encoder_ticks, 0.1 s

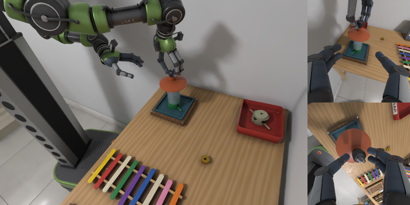R joints -23 51 37 23 -101 62, 674 47 211, 19 -15 -97, 78 -58 24, 43, tips 0 -31 145, 12 28 146, -12 29 146. L joints -15 -21 111 59 -37 41, 511 64 207, 91 -10 -41, -11 -99 1, 82, tips 0 50 145, 12 -49 147, -12 -49 146. Torso joints 758. Base. Camera 789 -534 606, -25 69 -68, 97 23 -13
1785,2630,2471,2306,898,2750,43,0,-31,145,12,28,146,-12,29,146,1872,1808,3312,2723,1622,2520,82,0,50,145,12,-49,147,-12,-49,146,758,0,0,2048

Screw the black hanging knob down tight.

1778,2653,2425,2178,799,2356,42,0,-31,145,12,28,146,-12,29,146,1872,1808,3312,2723,1622,2520,82,0,50,145,12,-49,147,-12,-49,146,758,0,0,2048
